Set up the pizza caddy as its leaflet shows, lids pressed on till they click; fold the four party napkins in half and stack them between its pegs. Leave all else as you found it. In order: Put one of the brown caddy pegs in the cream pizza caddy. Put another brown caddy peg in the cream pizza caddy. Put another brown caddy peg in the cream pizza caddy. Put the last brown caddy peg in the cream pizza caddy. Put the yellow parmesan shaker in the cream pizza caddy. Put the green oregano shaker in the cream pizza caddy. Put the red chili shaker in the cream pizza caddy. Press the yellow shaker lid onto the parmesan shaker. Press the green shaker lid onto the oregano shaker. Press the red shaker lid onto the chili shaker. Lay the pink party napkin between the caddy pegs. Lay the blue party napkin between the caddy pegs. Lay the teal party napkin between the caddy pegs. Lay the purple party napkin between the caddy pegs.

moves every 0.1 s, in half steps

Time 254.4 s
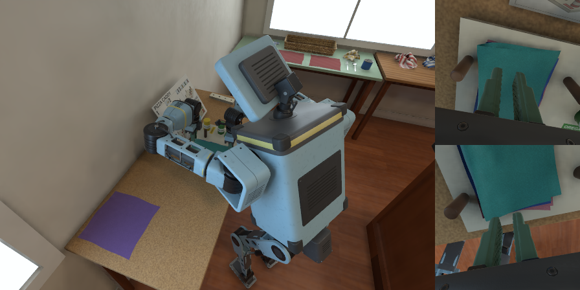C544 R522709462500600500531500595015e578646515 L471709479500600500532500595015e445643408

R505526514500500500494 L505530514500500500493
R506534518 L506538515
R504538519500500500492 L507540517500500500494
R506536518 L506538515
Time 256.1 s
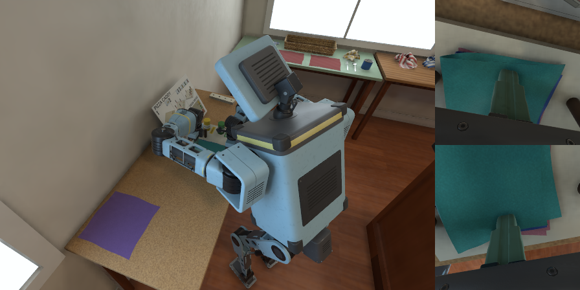C544 R524725468500600500531500595000e582655517 L474726484500600500532500595000e449653414

R503502508 L503502510
R503502508 L503502510
R502502509 L503502510
R502502509 L504502512
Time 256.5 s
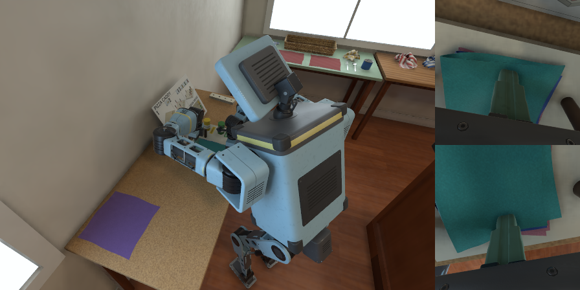C544 R524725469500600500531500595000e583655517 L474726486500600500532500595000e450653416

R503500508 L504502512e506494508
R503500508 L503502510
R502502506 L502502509
R501502504
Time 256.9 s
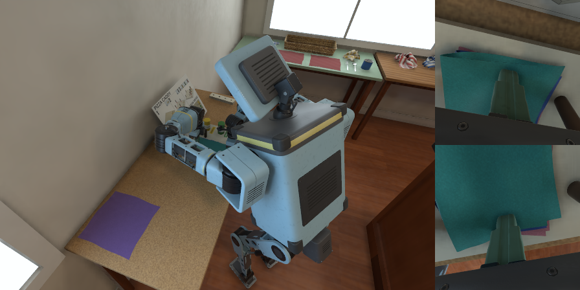C544 R525725470500600500531500595000e584655518 L475726489500600500532500595000e451653418

hold
L500502500
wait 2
R499502498 L498502497
R498502494e494494499 L497502492
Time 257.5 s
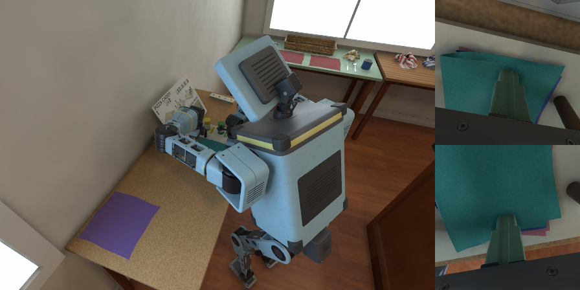C544 R525725471500600500531500595000e584655518 L475726489500600500532500595000e451653418

R497500492 L496502488
R497500490 L495502486
R496502491 L494502485
R497502492 L494502485
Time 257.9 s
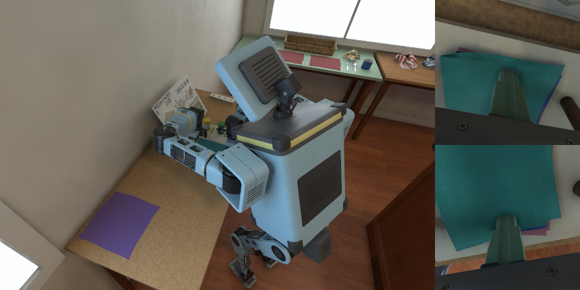C544 R524725469500600500531500595000e582654517 L474726486500600500532500595000e450653416

R497502492 L495502486
R498502491 L494502489
hold
hold
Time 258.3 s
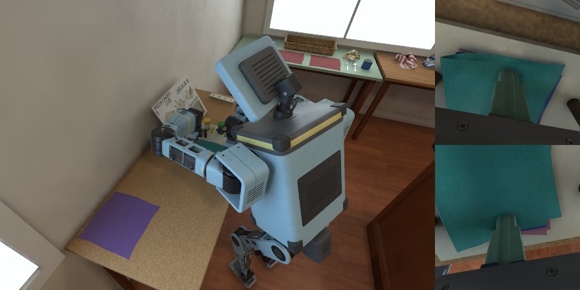C544 R524725467500600500531500595000e581655517 L473726484500600500532500595000e448652414

hold
R499496498 L499496498
R499490498 L499490498
R500482500 L499482498
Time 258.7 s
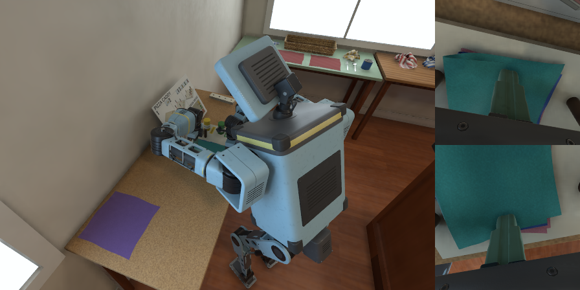C544 R524723467500600500531500595000e581654516 L473725484500600500532500595000e448652414

R500478503498500501510 L501478502500500500510
R502482509497500502509 L502482509
R503490518496500501518 L502490516497500500520
R505496524494500502500 L501496519496500501500
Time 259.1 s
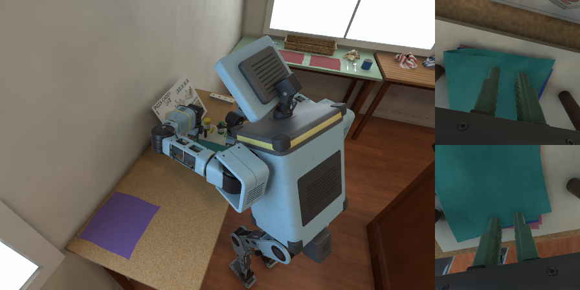C544 R524720470499600498531502595018e584652518 L473721486500600499531501595020e449650415

R506500525494500502511 L501500519494500502511
R508502524494500502500 L501502519
R507502522494500502505 L500502517497500502504
R503502518494500502500 L500502513497500502500
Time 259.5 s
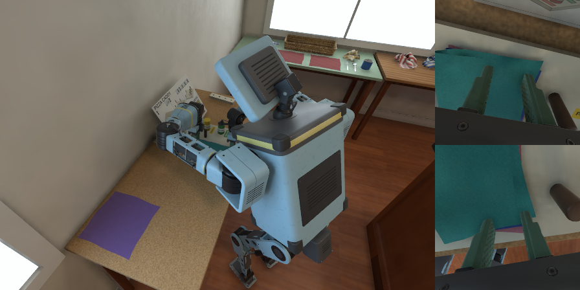C544 R526720475498600493531507595032e590653521 L473722490498600495532505595035e453651420

R502502513 L500502510
L499502506
hold
hold
R501504502 L502504503
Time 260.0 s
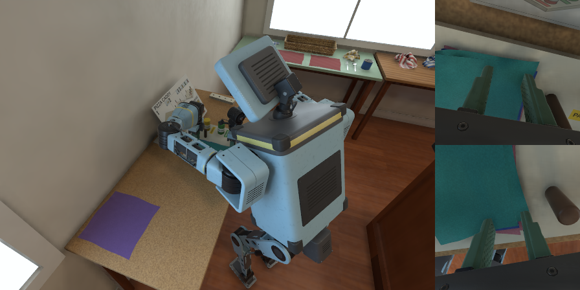C544 R526721476497600492531508595032e592654521 L473722491498600495532505595035e454651421

R504510502 L502510506
R505514504 L502514506
R505516504 L502514506
R502514503 L501514504e508500511
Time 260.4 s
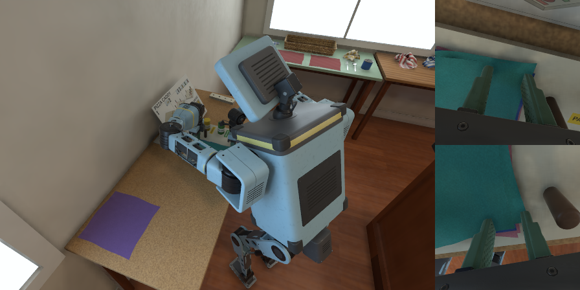C544 R527723477497600492531508595032e593655521 L474724492498600495532505595035e455653423

R501512502 L501512502e506500508
R500512500 L500510500500500500500
R500512500 L500512500
hold
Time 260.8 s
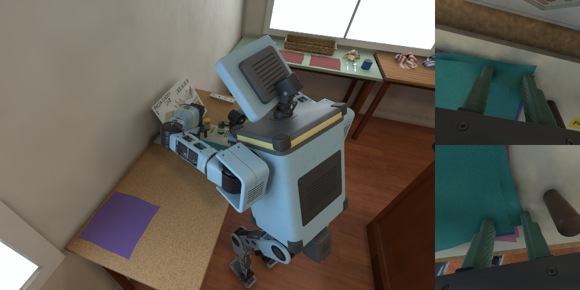C544 R527725477497600492531508595032e593656521 L474726492498600495531505595035e456653423

hold
R500506500497500500497 L501508502498500501497
R501506502497500500494 L501508502497500500493
R502508503 L501508502
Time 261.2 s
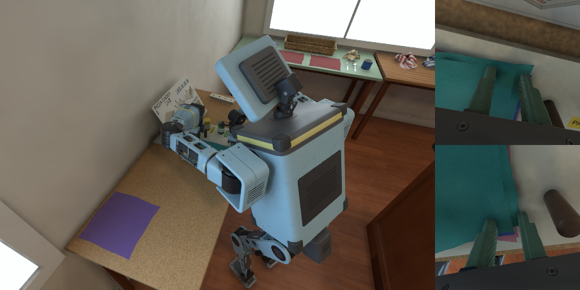C544 R527725477497600491531509595026e593656521 L474726493498600495531506595028e456653424

R504508505498500501497 L501508502498500501497
R502506506 L501508504497500502500
R502506506499500498497 L501508504496500501497
R502508506499500498500
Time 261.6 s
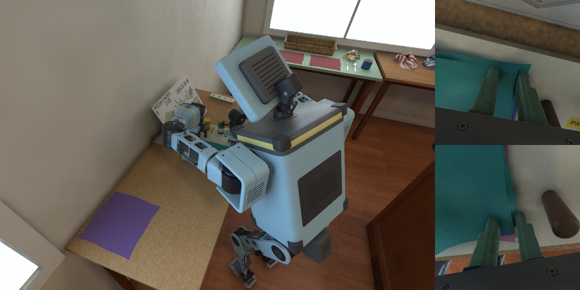C544 R527725478496599490531511594021e594657522 L474726494498600493531507595022e458653425

R502508506 L501508502
R504506505500502500500
hold
hold
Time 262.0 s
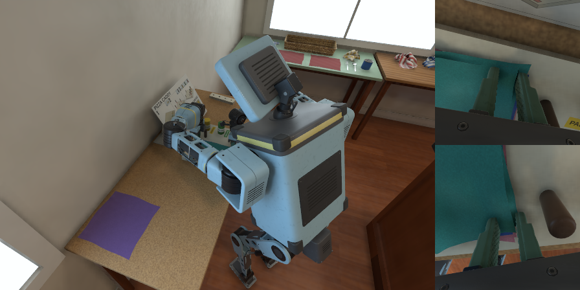C544 R527725478496599489532511594021e595657522 L474726494498600493531507595022e458653426

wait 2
R500500503 L500502500
R500494503 L500494500
R501484502 L500484500
R502474499 L500474500
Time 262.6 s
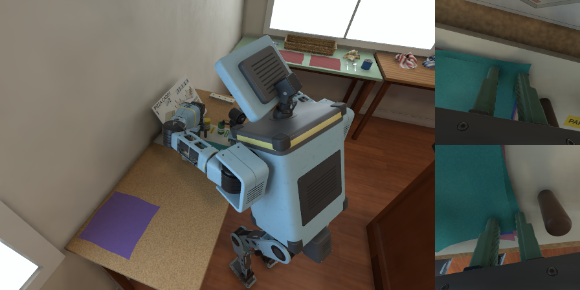C544 R527724478496599489532511594021e596656522 L474725494498600493531508595022e458653425

R498464494 L499466496
R496458491500500500503 L496458491498500501503
R494452485e489468498 L494452485500500500500
R492450479502500499514 L495450479502500499515
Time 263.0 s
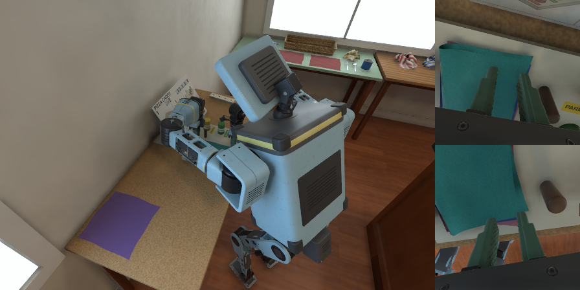C544 R527715476496599490532511594024e594651522 L474716492498600493531508595025e455648423

R488450467505500496500 L493448470504500499500
R488452457508500497512 L490450460506500498511e465466456
R488456454508500497500 L491452457505500496500
R489462458509500496508 L494458462505500496508
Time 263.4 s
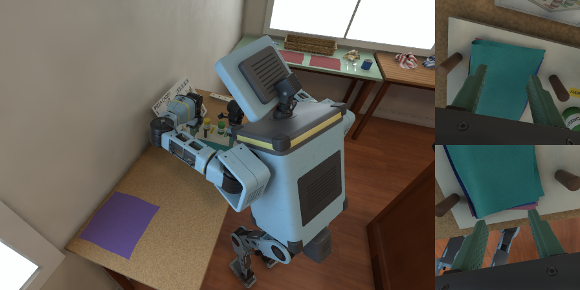C544 R524704468498600495532506595049e586644519 L472704484499600497531503595049e448641414

R491468467508500497500 L496466471
R493474473506500498500 L495474476502500499503
R494482482 L497482485502500499500
R496490488502500499500 L499488488502500499500
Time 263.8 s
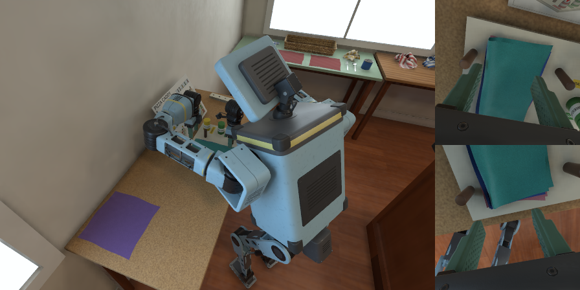C544 R523698462500600499532501595057e579639515 L471698479500600500532500595060e445638408

R499496496
R499498498500500500503
R500500500
hold
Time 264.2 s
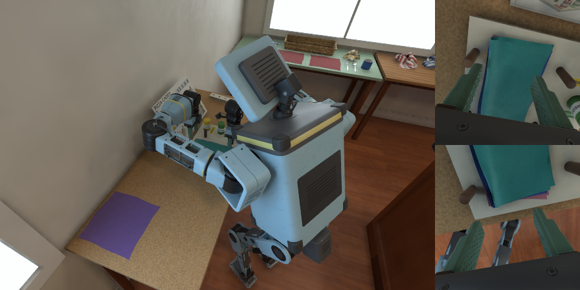C544 R523697461500600500532500595060e578639515 L471697478500600500532500595060e444638407

hold
hold
B500501502
B499506509
B498513519
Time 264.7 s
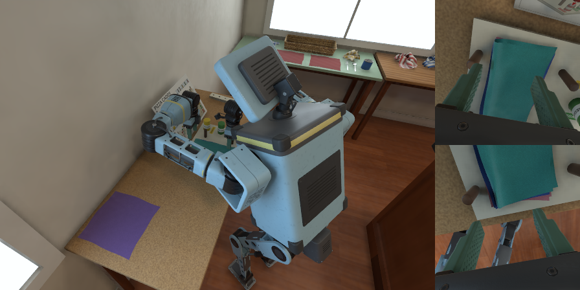C544 R522697460500600500531500595060e576639514 L470697477500600500531500595060e443638405

B497520529
B496525538
B495529544
B494532547
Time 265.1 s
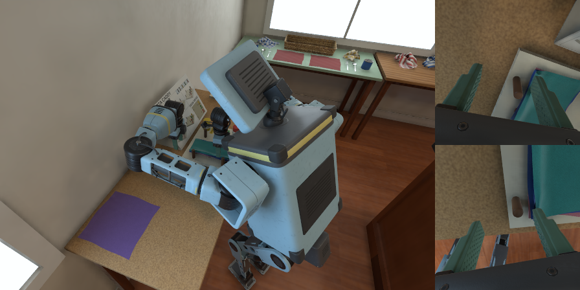C544 R507697445500600500520500598060e555639505 L454698456500600500520500598060e436638382

B494533548
B494532548
B495530546
B495526540
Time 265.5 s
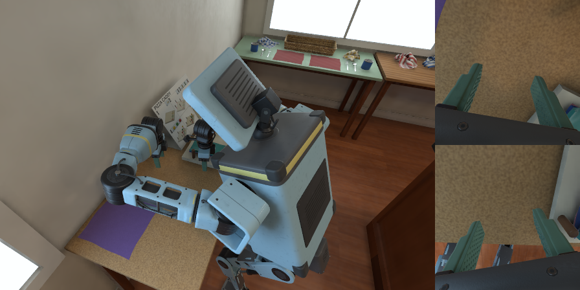C544 R489697421500600500504500600060e529639490 L434698423500600500504500600060e429638350

B496522533
B497516524
B499509515
hold
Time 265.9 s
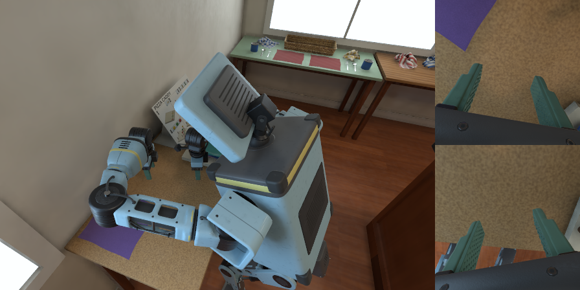C544 R483697410500600500497500600060e517639480 L428698409500600500497500600060e428638333

B500501501
B500501501
B500502503
B499504505
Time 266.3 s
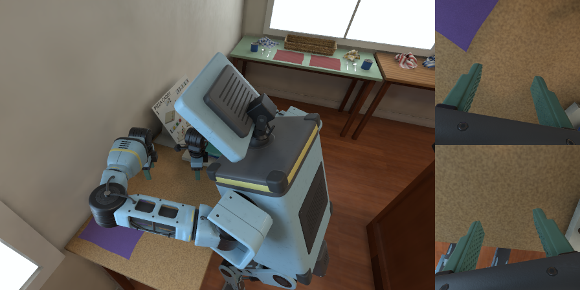C544 R482697410500600500497500600060e516639480 L428697408500600500497500600060e428638332

B499505507
B499505508
B499506509
B499507510
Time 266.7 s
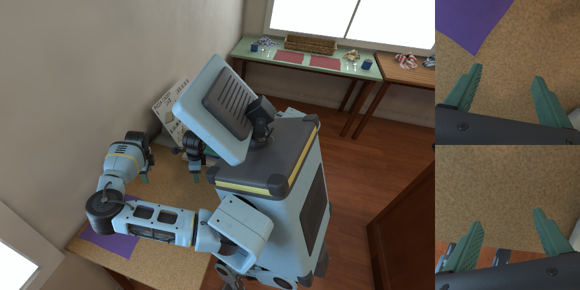C544 R480697406500600500494500600060e512639477 L426697403500600500494500600060e428638327

B499507510
B499508511
B499509513
B499509514
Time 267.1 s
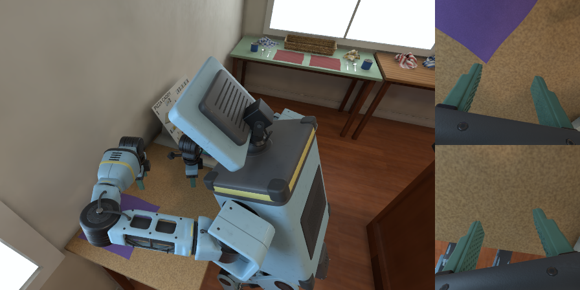C544 R477697399500600500491500600060e507639472 L423697394500600500490500600060e428638319

B499509514
B498510514
B498510515
B499510515
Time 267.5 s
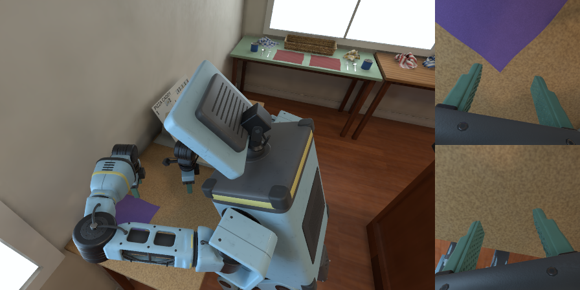C544 R474697392500600500486500599060e500639465 L420697384500600500486500599060e428638309

B499510516
B498510516
B498511516
B498511515
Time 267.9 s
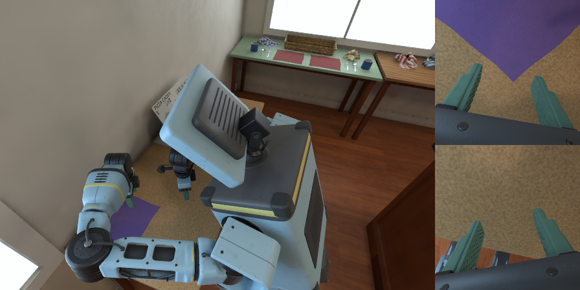C544 R471697384500600500482500598060e494639458 L418698375500600500482500598060e429638299

B499510515
B499509515
B499509514
B498509513
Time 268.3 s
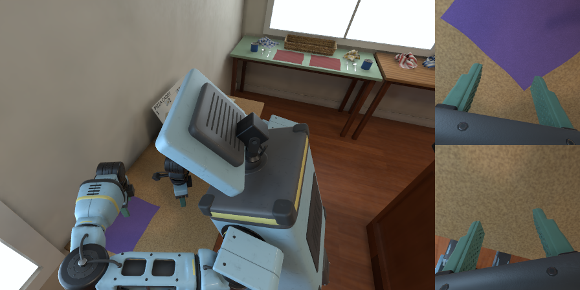C544 R468697376500600500477500597060e487639451 L415698363500600500477500597060e430638289

B498509513
B499508512
B499508511
B499507510
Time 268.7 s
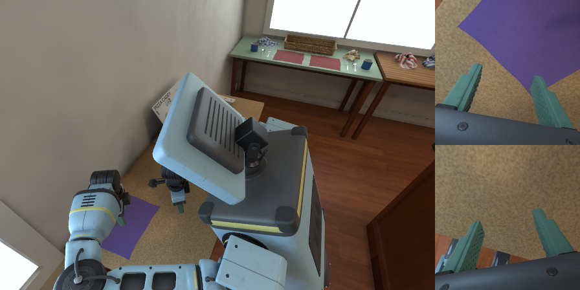C544 R467697370500600500474500597060e483639445 L414698356500600500474500596060e432638281

B499506509
B500505508
B500504507
B499504505
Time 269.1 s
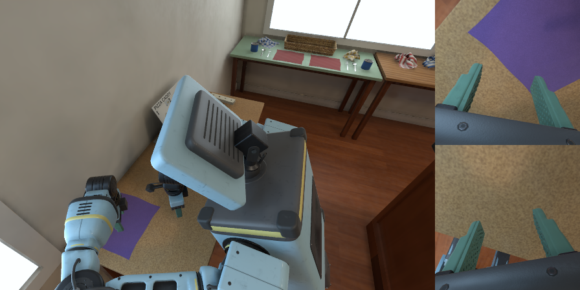C544 R465697365500600500471500596060e480639441 L413698349500600500471500596060e433638276

B499503504
B500502503
hold
L498500501
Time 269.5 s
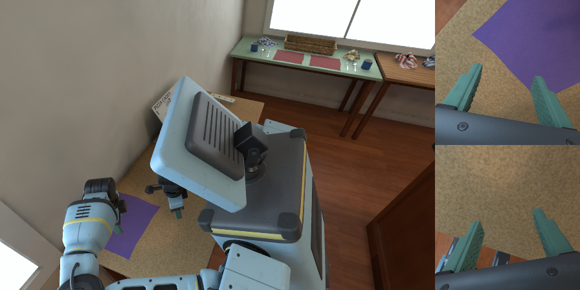C544 R465697364500600500470500596060e479639440 L413698348500600500470500595060e433638274

hold
hold
hold
hold
hold
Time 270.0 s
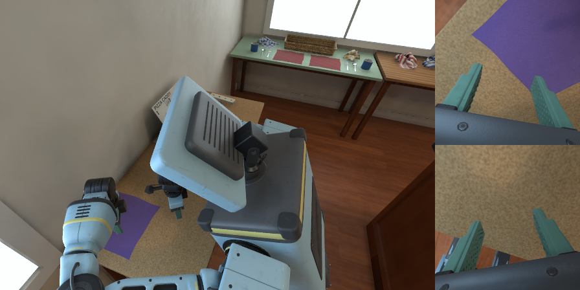C544 R465697364500600500471500596060e479639440 L413697348500600500470500595060e433638274

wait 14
R495500504500498500500 L497500500500498500500
R487500510500494500500 L493500498500494500500
R477500517500488500500 L486500495500488500500
R468498524500482500500 L480500493500482500500
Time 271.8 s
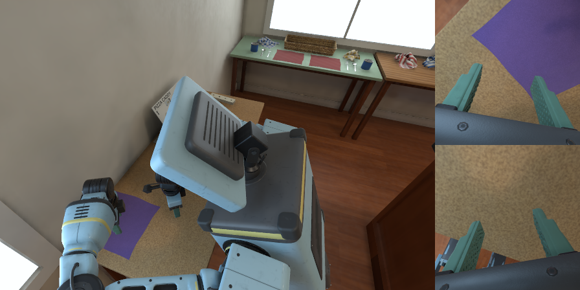C544 R462697366500600500466500594060e479639441 L412697347500600500466500594060e433638274

R458498531500476500500 L474498492500478500500
R449500538500474500500 L471498491500474500500
R441500541500470500500 L468500491500470500500
R435498543500468500500 L468500491498466501500
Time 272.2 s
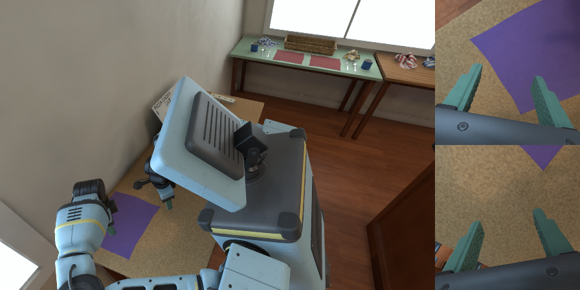C544 R451697373501600500448500585060e481640445 L405697345501600500448500585060e433639274

R432498543500466503500 L468498491500466503500
R431498541500466503500 L470498493501468502500
R430498539500466500500 L471498494500468500500e500492507
R429498538500466500500 L475498496500466500500
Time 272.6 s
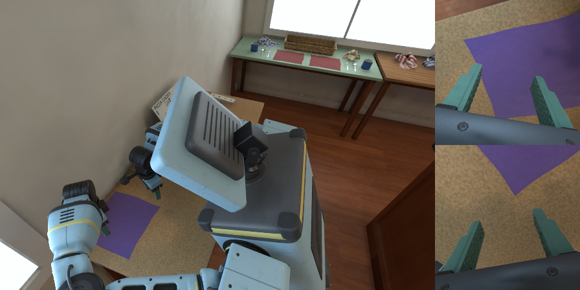C544 R436697382500600500428500569060e481641445 L399697343500600500428500569060e433638275

R427498536501468502500 L473498497500466500500
R427498536501468502500 L476498498500468500500
R428498533501468502500 L478498501500470500500
R434498529501470502500 L481498501500472500500
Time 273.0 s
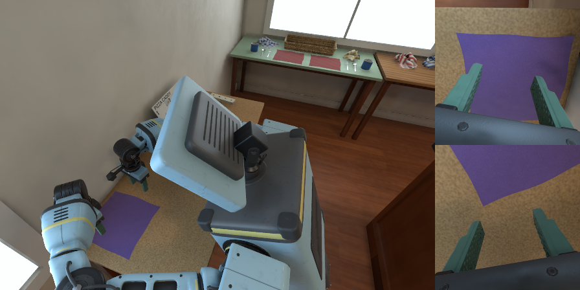C544 R420696390500600500413500549060e479642440 L393696343500600500413500549060e433638277

R444498522501476502500 L484500502500476500500
R455498516500480500500 L488500501501480502500
R468500511500486500500 L492500503500486500500
R480500507501492502500 L496498501500492500500
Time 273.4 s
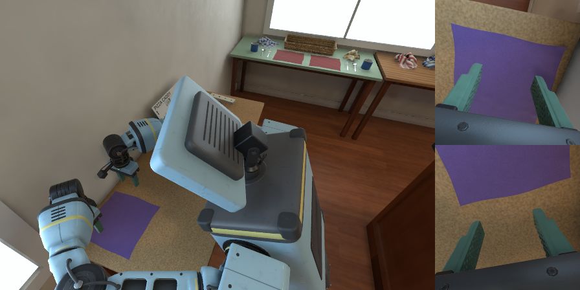C544 R410696394501600500407501536060e476643433 L391696343500600500407500536060e433639279

R491500504 L498500501
hold
L500500500
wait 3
R499500498
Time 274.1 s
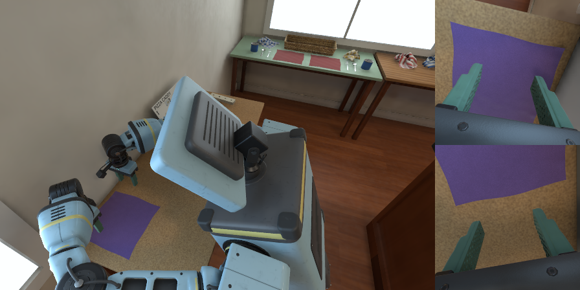C544 R409696394500600500406500534060e475643433 L390696343500600500406500534060e433639279

L500500497
hold
L500500500
hold
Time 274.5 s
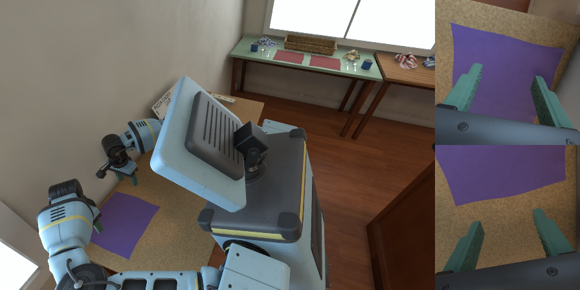C544 R408696394500600500406500534060e475643432 L390696343500600500406500534060e433639279

hold
R500508500 L500508500
R500516500 L500518500
R499530498 L500530500
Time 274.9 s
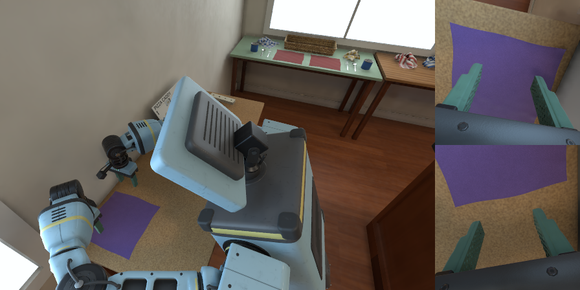C544 R408698394500600500406500534060e475644432 L390698343500600500406500534060e432640279

R500542497 L498542501e498516504
R500556497 L498558501e498520507
R499568498 L498570501
R500576497 L498578501500502500500
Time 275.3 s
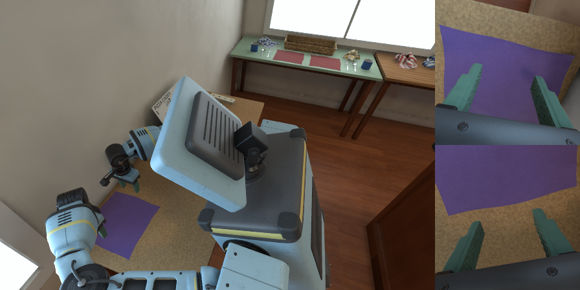C544 R408710394500600500406500534060e475650431 L390710343500600500406500534060e432645280

R500578497 L500582500
R500570497 L500572500
R500558497498502501500 L498560501
R500544497 L500546503
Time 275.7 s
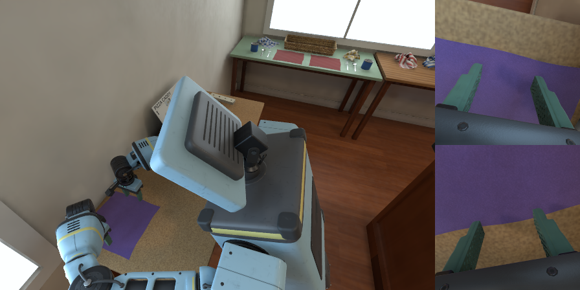C544 R408725393500600500406500535060e475658430 L390726343500600500406500535060e432654282

R500534500 L501534502e500512507
R500524500 L499524498
R500516500 L500518500
R500514500 L500514500
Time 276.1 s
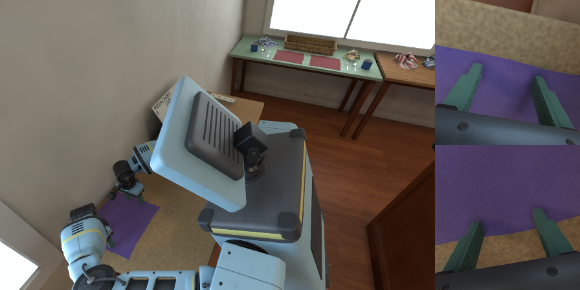C544 R408731393500600500406500535060e475661428 L390732344500600500406500535060e432656283

R500514500 L500512500
L500508500
hold
L500504500500502500500
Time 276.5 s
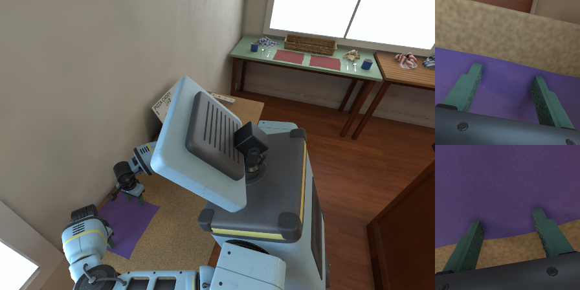C544 R408733393500600499406500535060e475662428 L390733344500600500406500535060e433657284

hold
R499502498501500502496 L500504500500500500496
hold
hold
R498504501500500500500
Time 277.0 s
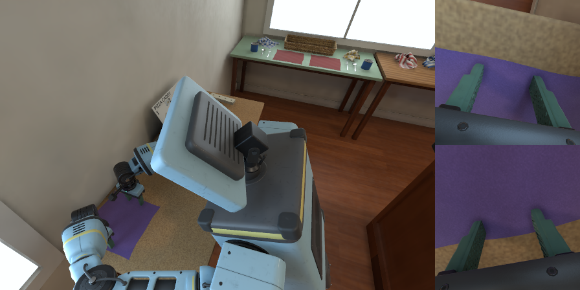C544 R409733393500600500406500535056e475662428 L390733344500600500406500535057e433657284

R498504501500500500496 L500504500500500500496
hold
R498502501501500502497 L500504500500500500497
hold
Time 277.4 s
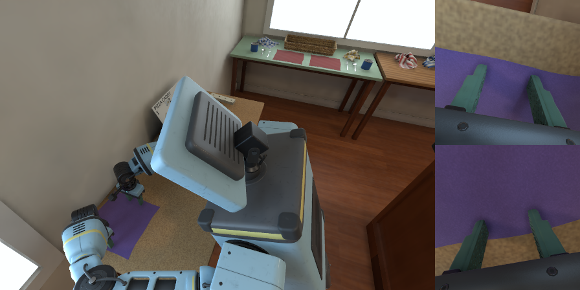C544 R409733393500600500406500535050e475662428 L390733344500600500406500535050e433657284

hold
R496504501500500500497 L500504500500500500497
hold
hold
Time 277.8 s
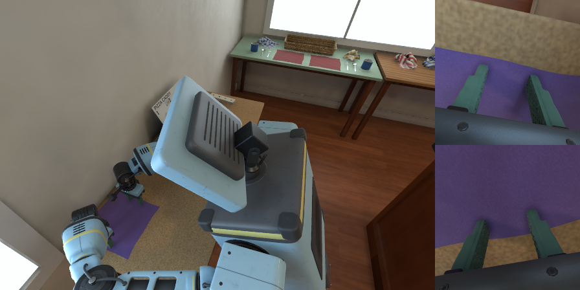C544 R409733393501600500406501535047e475662427 L390733344500600500406500535048e433657284

R498502501
hold
L498504501500500500497
L500504500500500500490
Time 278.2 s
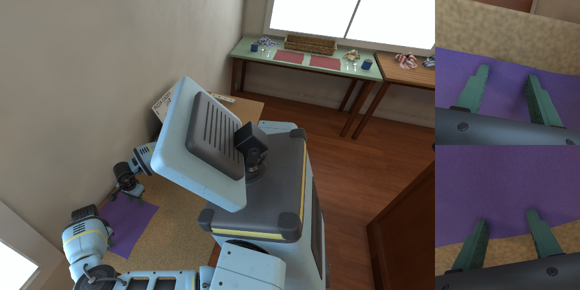C544 R409733393501600500406500535047e475662428 L390733344500600500406500535045e433657284

L500504500
L500504500500500500509
hold
hold
